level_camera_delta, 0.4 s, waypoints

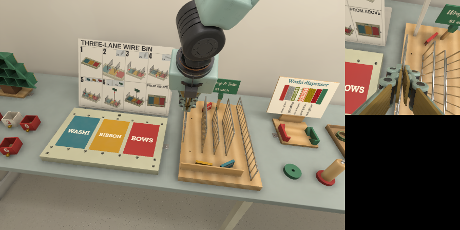R 77 452 539, 4 91 41, 99 0 -11, 2. Camera 603, 4 68 73, 100 -6 0

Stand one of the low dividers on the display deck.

R355497496501500500498
